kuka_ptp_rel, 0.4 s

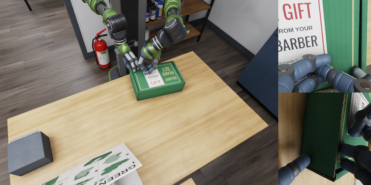R joints -15 -20 115 1 -83 -3, 448 -115 898, 75 25 -62, 59 20 79, 41, tips 0 -29 145, 12 29 147, -12 29 147. L joints -22 10 90 50 -83 100, 495 -68 923, 7 -23 -97, -21 -96 21, 0, tips 0 -5 139, 12 -1 143, -12 5 142. Torso joints 723. Base. Camera 1004 -257 1517, -54 17 -82, 28 96 1

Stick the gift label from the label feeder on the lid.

R: PTP_REL {A1 1.34, A2 -2.59, A3 7.25, A4 0.19, A5 -4.60, A6 -1.28}
R: GRIP(58.4)
R: SET_thumb({thumb_x 0.0, thumb_y -14.9, thumb_z 0.1})
R: SET_index({index_x 0.0, index_y 20.7, index_z 2.1})
R: SET_middle({middle_x 0.0, middle_y 19.4, middle_z 2.9})
L: PTP_REL {A1 0.64, A2 -2.01, A3 7.92, A4 -0.22, A5 -4.22, A6 4.06}
L: GRIP(34.2)
L: SET_thumb({thumb_x 0.0, thumb_y 45.6, thumb_z 10.8})
L: SET_index({index_x 0.0, index_y -39.4, index_z 8.5})
L: SET_middle({middle_x 0.0, middle_y -46.5, middle_z 8.5})
